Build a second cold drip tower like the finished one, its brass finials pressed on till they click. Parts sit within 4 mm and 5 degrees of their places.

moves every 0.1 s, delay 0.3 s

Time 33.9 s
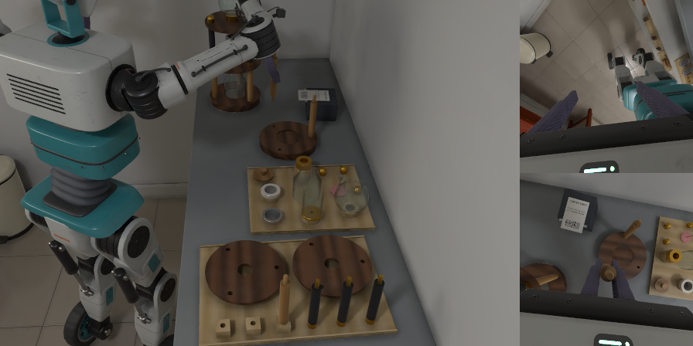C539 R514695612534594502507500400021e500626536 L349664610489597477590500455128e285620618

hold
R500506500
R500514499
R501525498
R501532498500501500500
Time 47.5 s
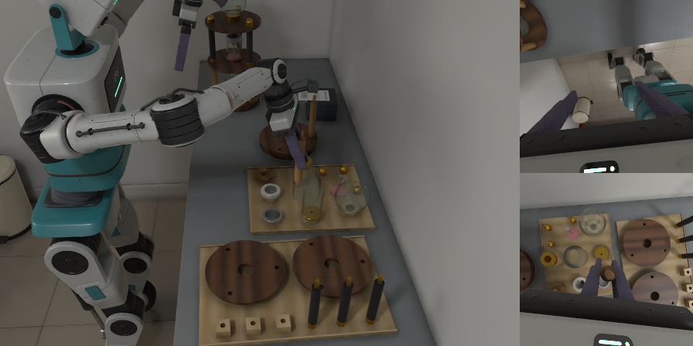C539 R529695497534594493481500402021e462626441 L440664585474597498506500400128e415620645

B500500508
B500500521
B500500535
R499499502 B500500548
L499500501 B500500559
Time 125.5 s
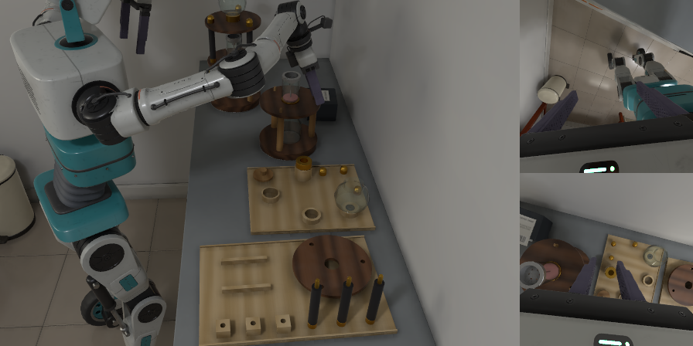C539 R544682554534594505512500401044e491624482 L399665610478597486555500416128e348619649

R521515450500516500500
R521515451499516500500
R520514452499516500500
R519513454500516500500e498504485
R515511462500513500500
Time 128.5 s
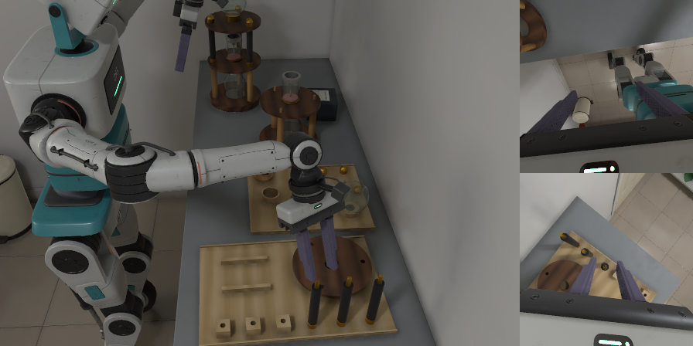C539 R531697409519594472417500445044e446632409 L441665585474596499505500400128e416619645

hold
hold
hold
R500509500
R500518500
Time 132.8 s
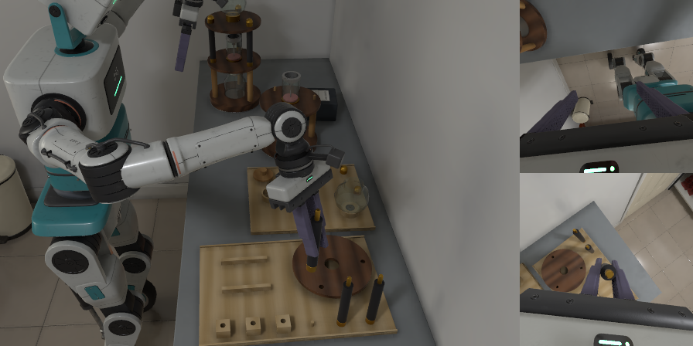C539 R528679408526594477434500425021e439627404 L441665585474597498506500400128e416620645

R500501500500499500500
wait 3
B500500502
B500500509
B500500518
B500500527
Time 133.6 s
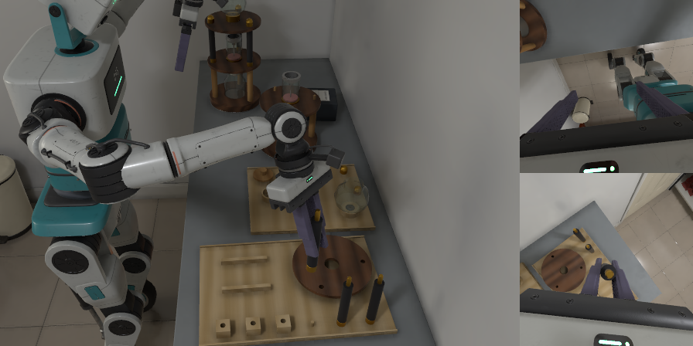C539 R528679408526594477434500425021e439627403 L441665585474597498506500400128e416620645

B500500536
R500500501 L499500501 B500500544
B500500552
R501499501 B500500559
R501499501 B500500565
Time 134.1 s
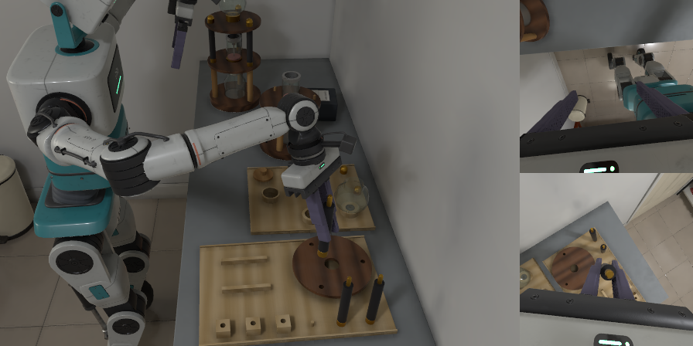C539 R536679421528594479440500420021e448627409 L435665590474597496514500401128e406620648

B500500570
R500500501 B500500574
B500500577
B500500579
B500500579
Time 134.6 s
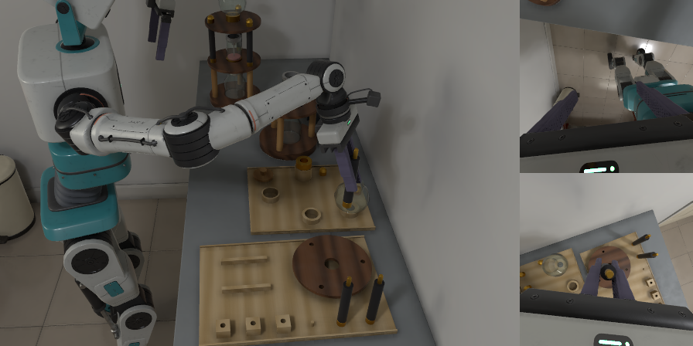C539 R555679462531594486460500408021e472627430 L417665603476597490536500407128e375620652

R499499500 B500500579
B500500578
B500500576
B500500572
B500500568
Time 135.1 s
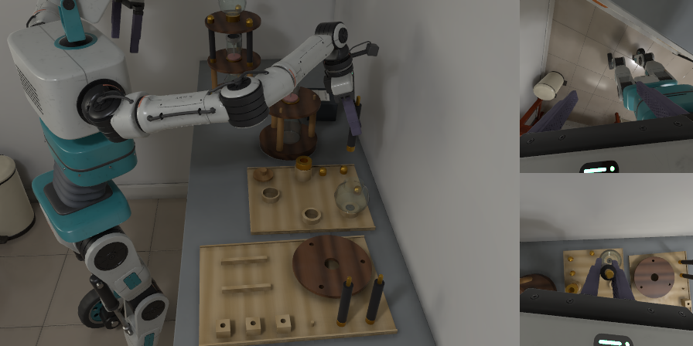C539 R564679518534594496490500401021e494627463 L390665612480597484562500422128e335620646

B500500562
B500500556
B500500548
R501500499 B500500540
B500500532
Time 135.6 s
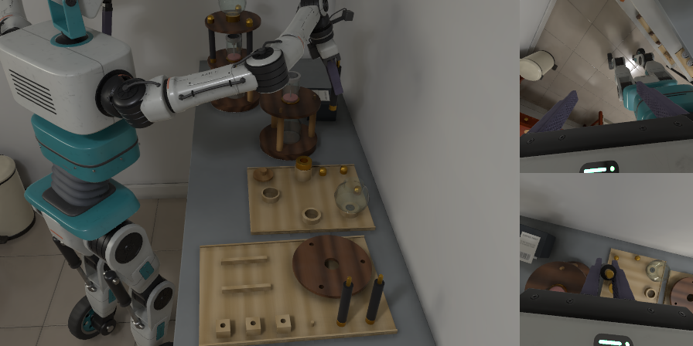C539 R557679570534594505517500401021e505627498 L365665613485597479581500441128e303620631

B500500524
R500500499 L501500500 B500500514
R501500498
hold
hold
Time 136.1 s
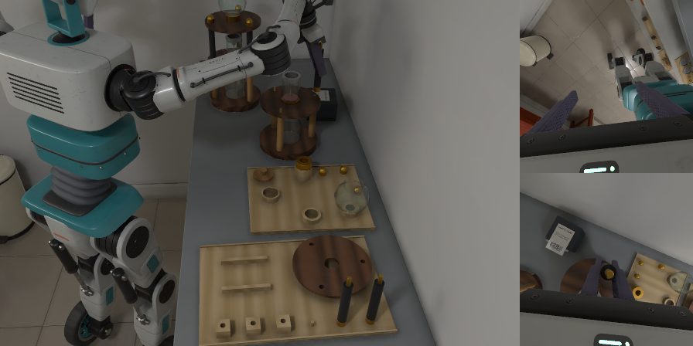C539 R548679595533594510531500405021e507627517 L351665610488597477589500454128e287620620

R499499500
hold
hold
hold
R500506500
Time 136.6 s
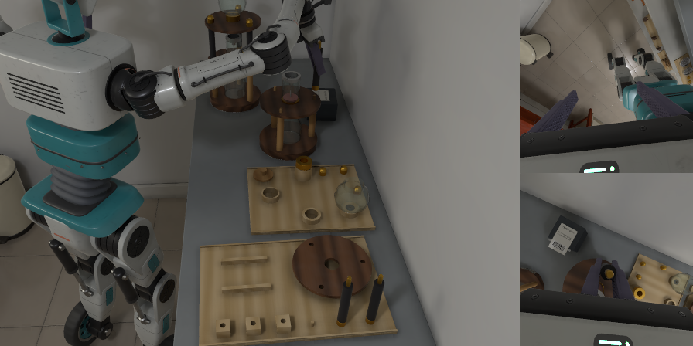C539 R547679596533594511532500405021e507627517 L351665610488597477589500454128e287620619

R499512501
R499513501
R500510501
R500509500
R500509500
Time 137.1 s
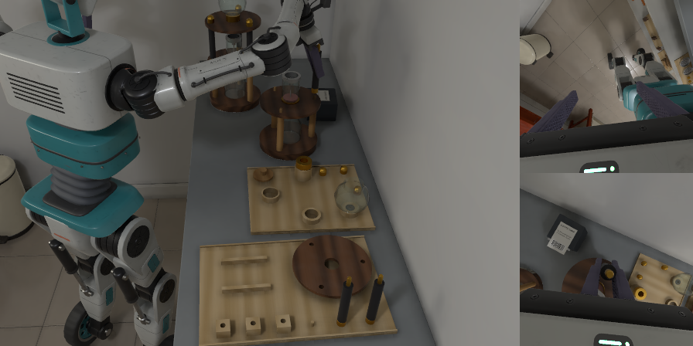C539 R547683596533594511532500405021e507628517 L351665610488597477589500454128e287620619

R500509500
R499510500
hold
hold
R500501500
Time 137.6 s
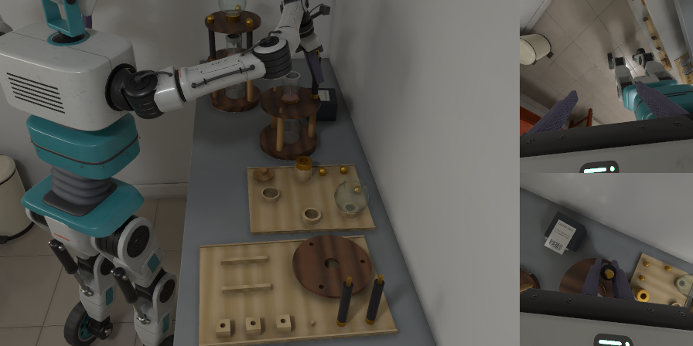C539 R547687597533594511532500405021e508630516 L351665610488597477589500454128e287620619

hold
hold
R500501500500500500513
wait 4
R500500500
R500495500
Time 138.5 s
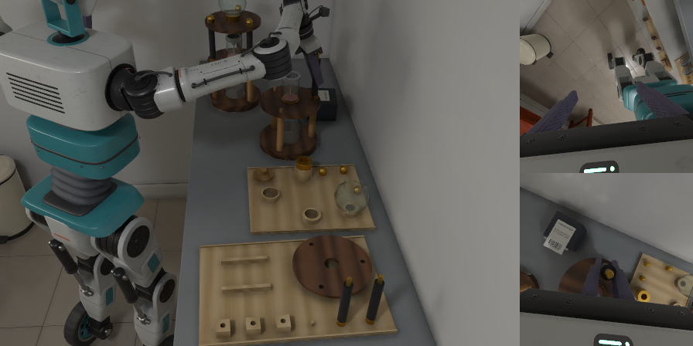C539 R547689597533594511532500405029e508631516 L351665610488597477589500454128e287620619

R500488500
R500477500
R500467500
R499459500
R500458500
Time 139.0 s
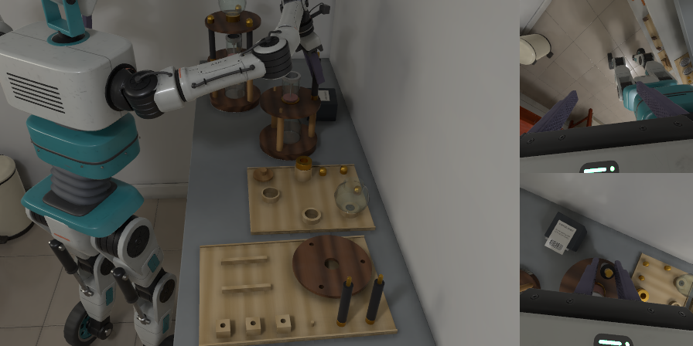C539 R547685596533594511532500405034e508630516 L351665610488597477589500454128e287620619

R500457500
R500457500
R504466496500502500500
R511483488500506500500
R520502478499511500500
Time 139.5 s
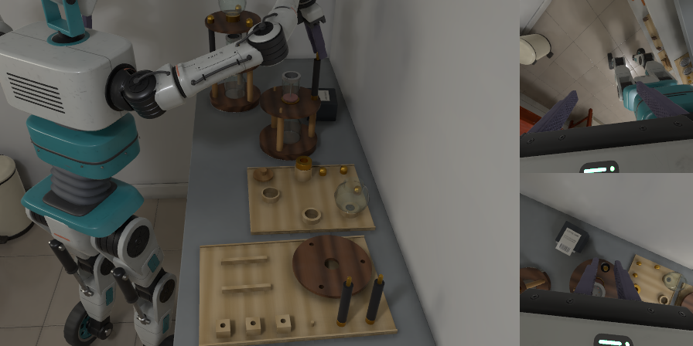C539 R547663596533594511532500405034e505622520 L351665610488597477589500454128e287620619

R527518470500514500500
R530527466500516500510e508511482
R530529465500517500500e507510483
R527529468500517500500
R524529472500517500500
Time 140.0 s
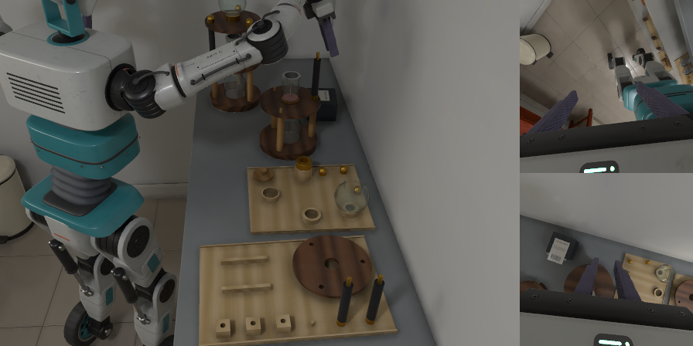C539 R557661586534594505514500401034e504621518 L351665610488597477589500454128e287620619

R522531475500516500500
R518534479500512500500
R514538483500507500500
R511541488
R507538493
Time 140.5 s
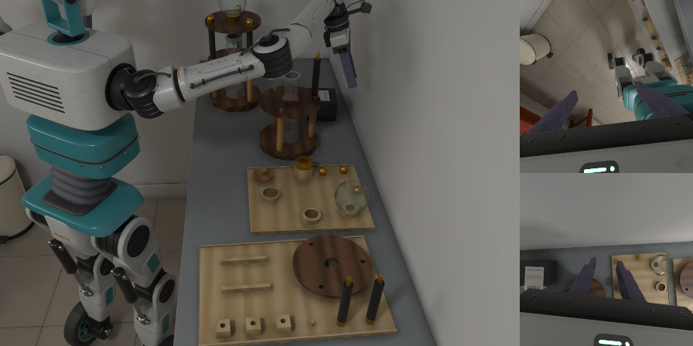C539 R570678570533594494483500401044e508627512 L351665610488597477589500454128e287619619

R502528497
R500515500
R500505501
hold
hold
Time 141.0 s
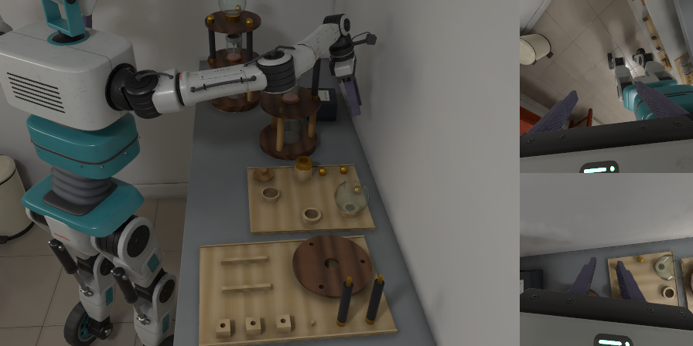C539 R574697565533594493479500402044e510635508 L351665610488597477589500454128e287620619

R500500500 B500500499
B500500494
B500500484
B500500473
R500501498 L501500500 B500500462
B500500451
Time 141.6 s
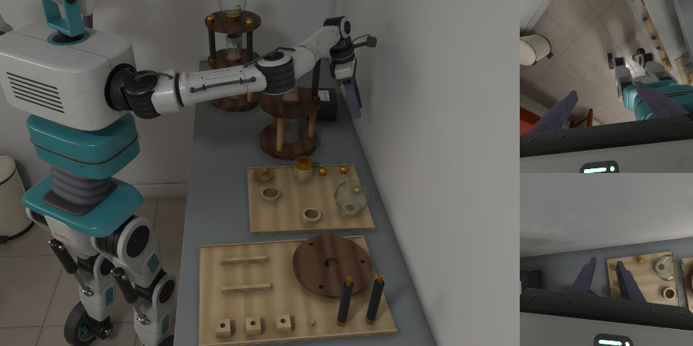C539 R575697563533594493478500402044e510635507 L352665611488597477588500453128e287619620

R500500498 B500500442
B500500436
B500500431
L501500500 B500500426
R500500499 B500500423
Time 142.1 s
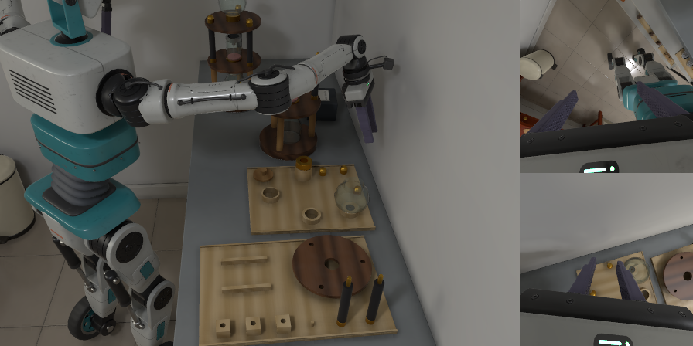C539 R579697526531594487461500408044e506636485 L369665613484597479579500438128e304619632

B500500423
B500500424
B500500427
B500500431
B500500438
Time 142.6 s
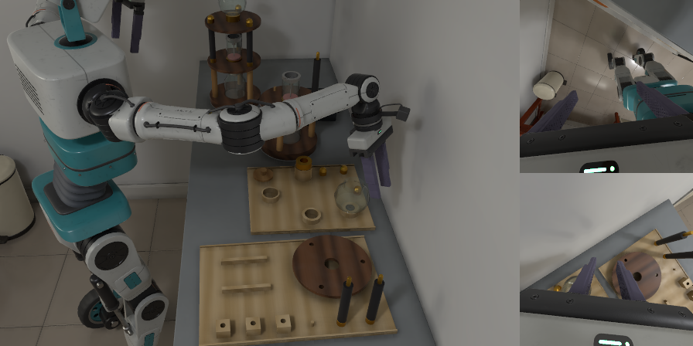C539 R573697467526594479437500422044e491636449 L396665611479596485558500418128e339619647

L499500500 B500500445
R501500501 B500500454
B500500464
B500500475
R500499502 B500500486
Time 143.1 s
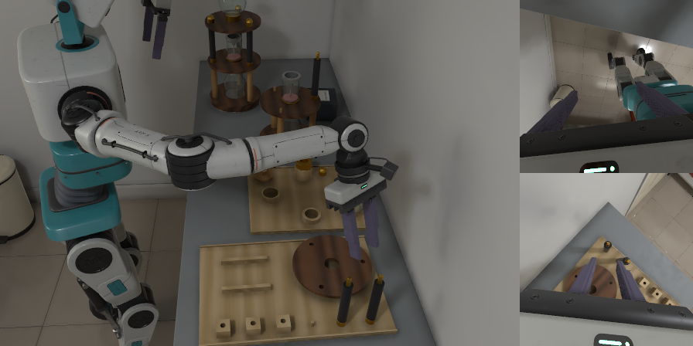C539 R554697420520594473420500440044e470636422 L417665603476596490537500407128e372619652

R501499502499500500500 L499500501
hold
R500500501
hold
hold
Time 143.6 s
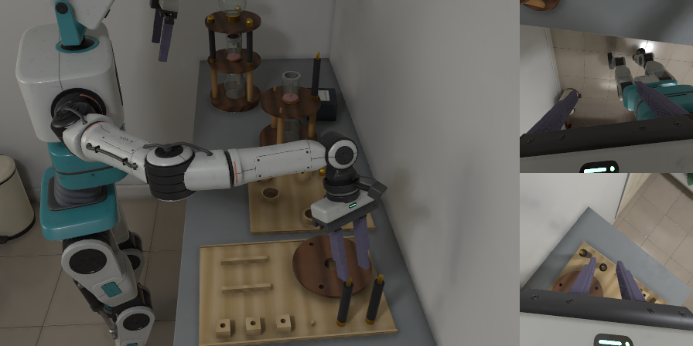C539 R548697409519594472416500445044e461635415 L422665600475597492530500405128e383619651

hold
hold
R500509500
R500519500
R500528500
R501534501
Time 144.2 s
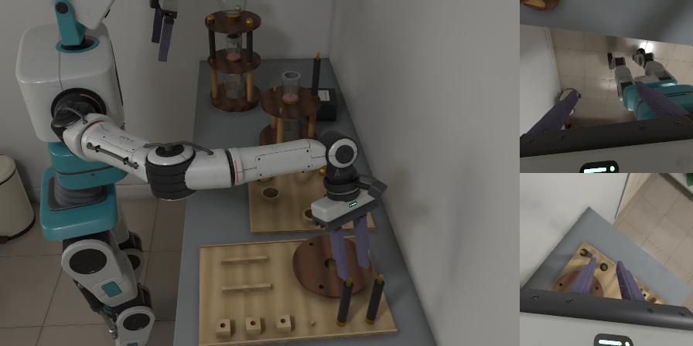C539 R548697410519594471416500445044e462635415 L422665600475597492530500405128e383620651

R501538501
R501538501
R500537501
R500534501
R500527501
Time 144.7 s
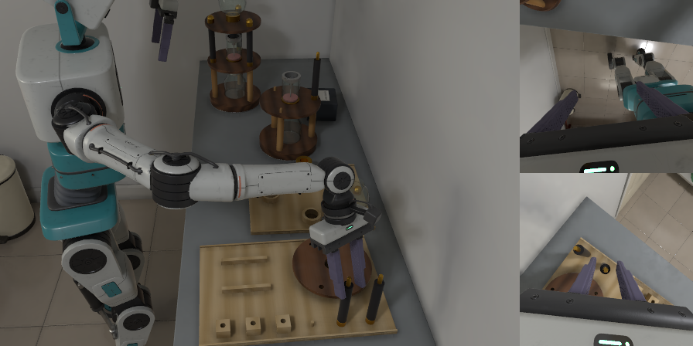C539 R548715410518594471416500445044e463641415 L422665600475597492530500405128e383620651

R500519500
R500510500
R500503500
hold
R500500500500499500470
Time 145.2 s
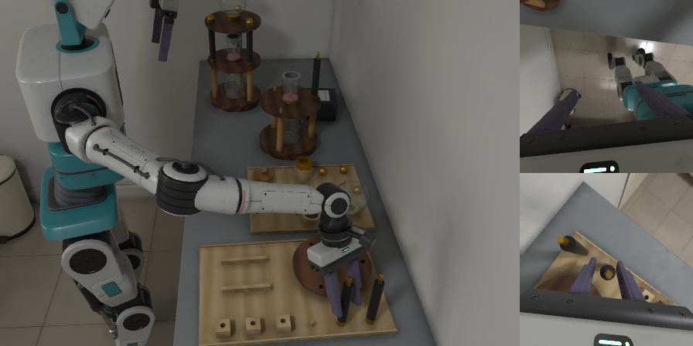C539 R548729410519594471416500445044e464647417 L422665600475597492530500405128e383620651

hold
hold
hold
hold
hold
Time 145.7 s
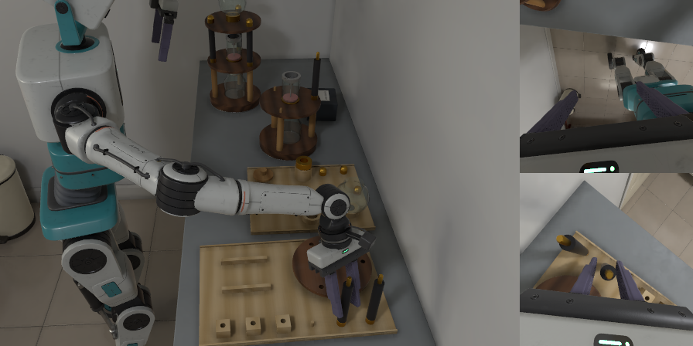C539 R548730410519594471417500444030e464647417 L422665600475597492530500405128e383620651

R500499500500500500492
R500493500
R500485501
R499476506500499500500
R498471514500496500500
R497468525500492500500
R496467534500489500500e498484498
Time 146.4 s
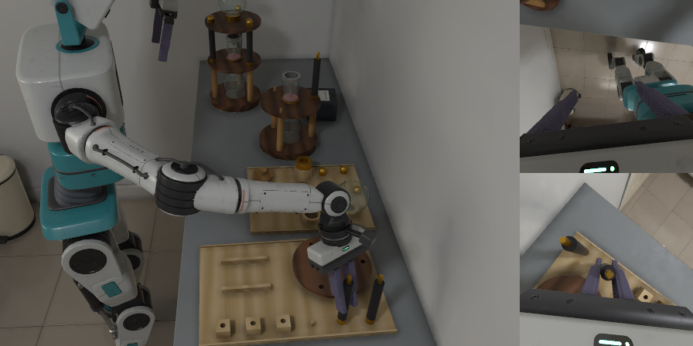C539 R548727411519594471417500444021e464646416 L422665600475597492530500405128e383620651

R496466538500489500500
R495466540500488501500
R495467539500488501500
R496466539500488500500
R495466539500488500500
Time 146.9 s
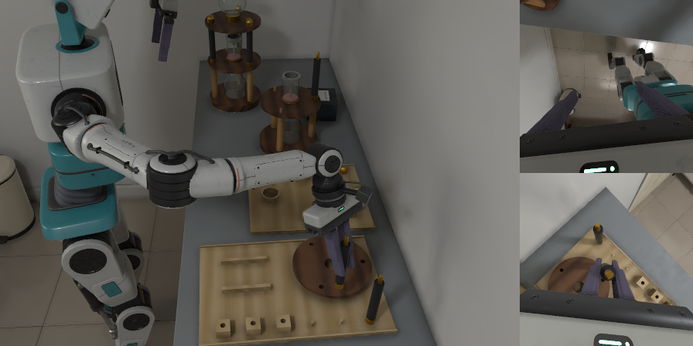C539 R547710425524594475426500432021e461639414 L422665600475597492530500405128e383619651

R495466540500488500500
R495467539500488501500
R496467539501488501500
R496467539501489500500
R495466539500489500500
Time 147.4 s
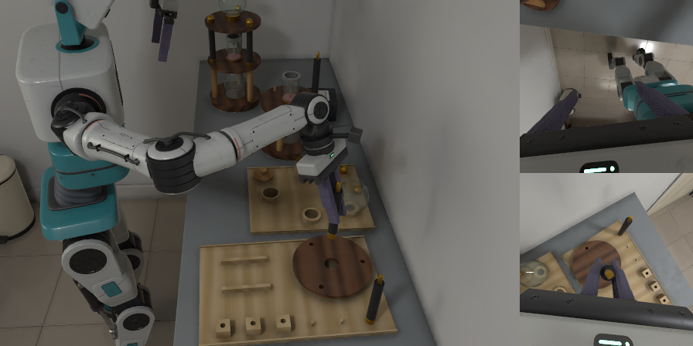C539 R544691447529594480444500417021e463632417 L422665600475597492530500405128e383619651

R495466539500488500500e506481518
R495467539500488500500
R495469536500489500500
R495472533500490500500
R497479525501492500500
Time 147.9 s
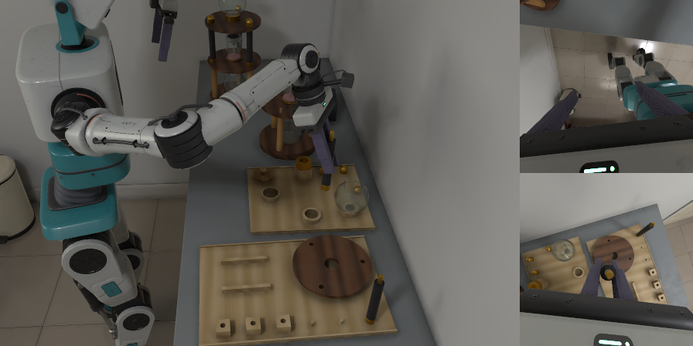C539 R541674466532594487461500408021e466624426 L422665600475597492530500405128e383619651

R498487516501495500500
R500494507
hold
R500500500
hold
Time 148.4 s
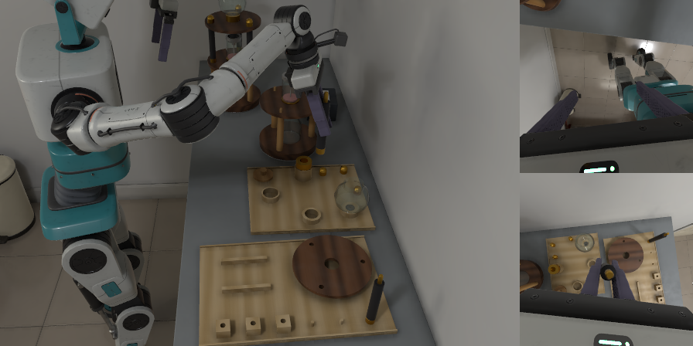C539 R539659484533594493480500402021e469618434 L422665600475597492530500405128e383619652

B500500501
B500500506
B500500515
B500500527
L499500501 B500500538
R500500502 B500500548
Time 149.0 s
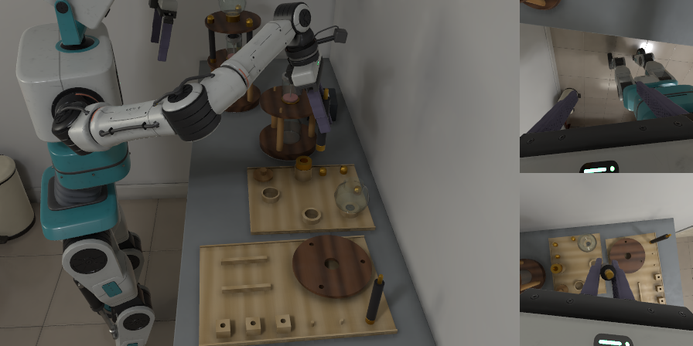C539 R539659486534594494481501402021e469617435 L421665600475597492532500405128e382619652

B500500557
B500500564
R500499501 B500500569
L499500500 B500500573
R500499500500499500500 B500500576
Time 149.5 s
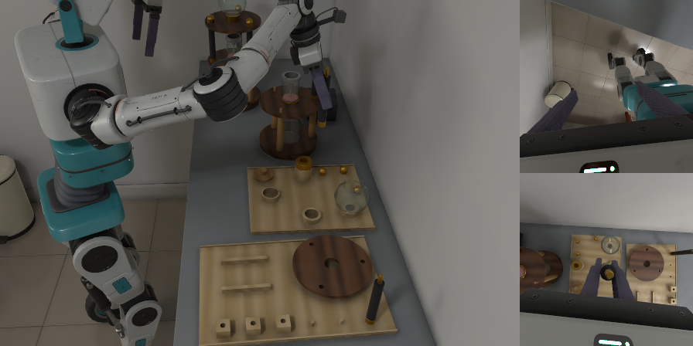C539 R542659516534594500498500400021e481617451 L406665608477597487548500412128e361619651

B500500577
R499500500 B500500577
B500500574
B500500569
B500500563
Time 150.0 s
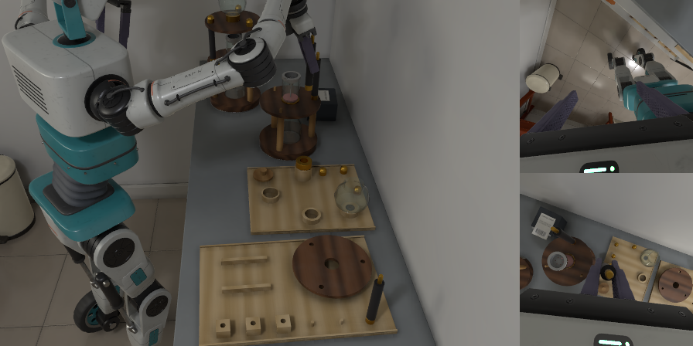C539 R536659564532594510528500404021e496617484 L379665613482597481571500429128e325620642

B500500557
R501500499 B500500548
B500500539
L501500500 B500500528
R501499499 B500500517
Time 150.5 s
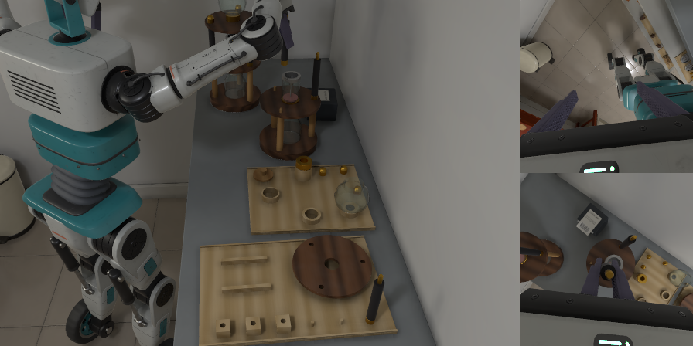C539 R520659603529594517550500414021e501617517 L356665612487597478586500449128e295620626

R501499498 L501500500
L501500500
hold
hold
hold
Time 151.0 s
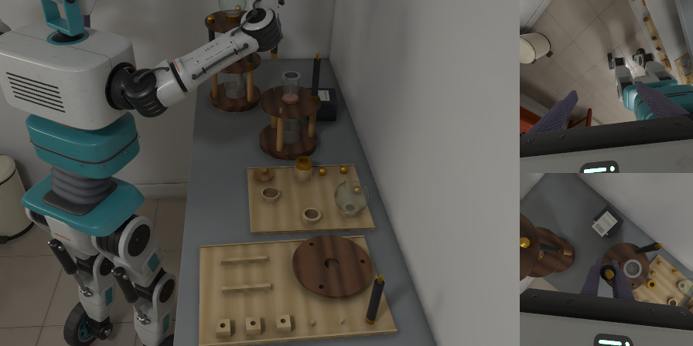C539 R514659613528594519557500418021e501617528 L350665610489597477589500455128e285620618

R500505500
R501513499
R501522498
R501529498500501500500
R501532498
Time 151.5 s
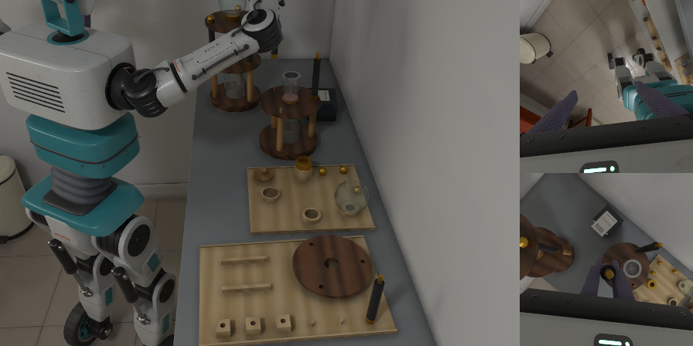C539 R514660613528594520557500418021e501618528 L350665610488597477589500455128e286619618

R501531498
R501524498500501500500
R501515499
R500507499
hold
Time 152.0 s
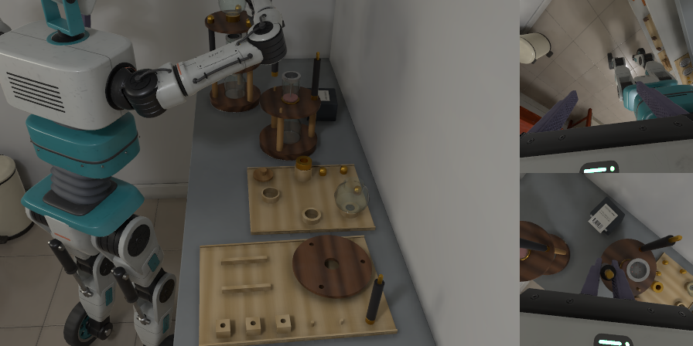C539 R515676612528594519556500417021e504624525 L350665610488597477589500455128e286619618

R500500500
hold
hold
R501505500
R501511500
R501513500
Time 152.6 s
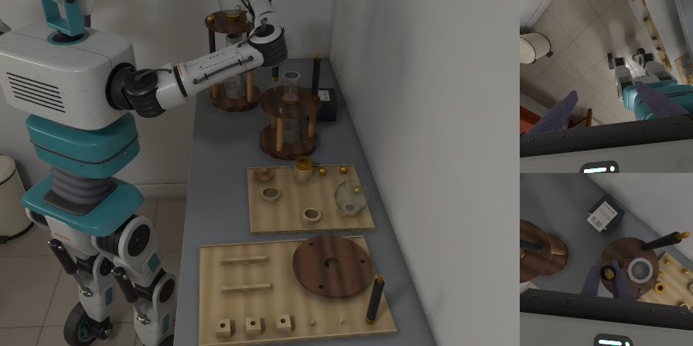C539 R515679611528594519555500417021e505626525 L350665610488597477589500455128e286619618

R501511500499500500500
R501509500
R500508500
R500509500
R500510500
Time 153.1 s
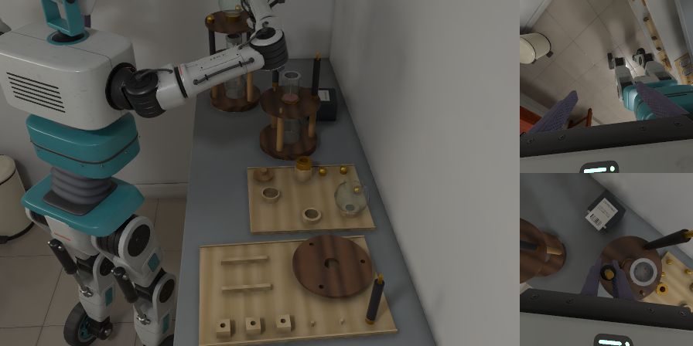C539 R516685611528594518555500417021e505628525 L350665610488597477589500455128e286619618

R500507500
hold
hold
R500501500500500500513
hold
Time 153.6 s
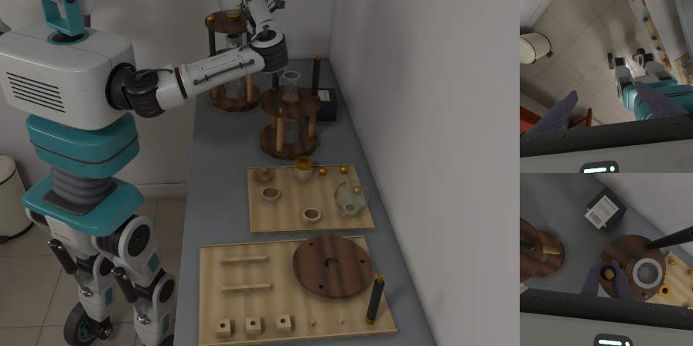C539 R516688611529594518555500417021e506630525 L350665610488597477589500455128e286619618

hold
hold
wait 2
R500496500
R500489500
R500478500
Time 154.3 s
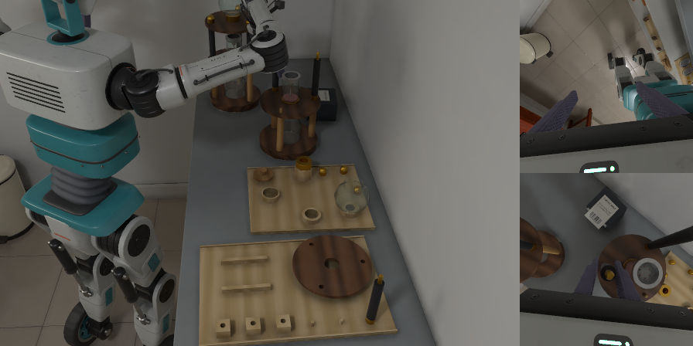C539 R516689611529594518555499417034e506630525 L350665610488597477589500455128e286619618

R500468500e496486500
R500462500e494482502
R500460500
R500460500
R500461500
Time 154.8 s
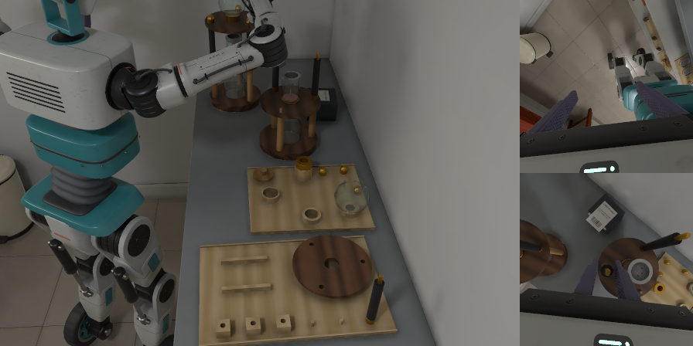C539 R516678611528594519555500417034e505626525 L350665610488597477589500455128e286619618

R500467500
R500476500
R500486500
R500494501
hold
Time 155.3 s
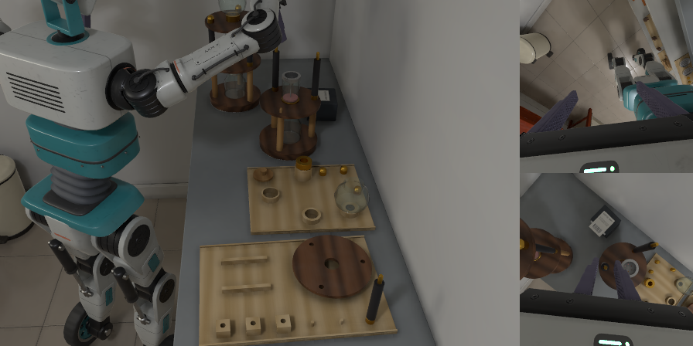C539 R516658611528594518555500417034e501618527 L350665610488597477589500455128e286620618

hold
B500500499
B500500494
B500500484
B500500473
R501500498 L501500500 B500500462
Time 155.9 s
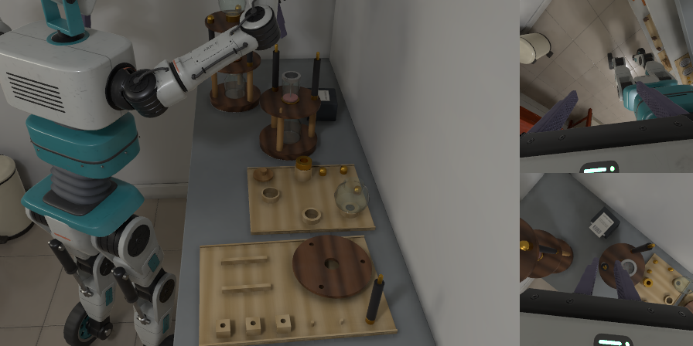C539 R516655611529594518555500416034e500616528 L350665610488597477589500455128e286620618

R501500498 L501500500 B500500451
B500500443
R501500499 B500500436
L501500500 B500500430
B500500426
